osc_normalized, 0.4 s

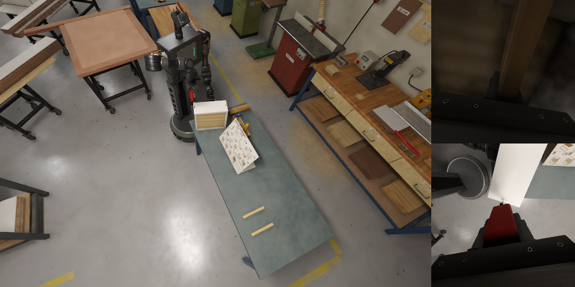R 438 -219 447, 0 0 -100, 99 -12 0, 42. L 552 -81 140, 79 -61 -1, 61 79 0, 16. Base. Camera 1291 -880 1575, -31 36 -88, 71 70 4

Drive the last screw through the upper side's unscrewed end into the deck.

[-0.004, 0.002, -0.005, 0.000, 0.000, 0.000, 0.41, 0.000, 0.000, 0.000, 0.000, 0.000, 0.000, 1.00, 0.000, 0.000, 0.000]
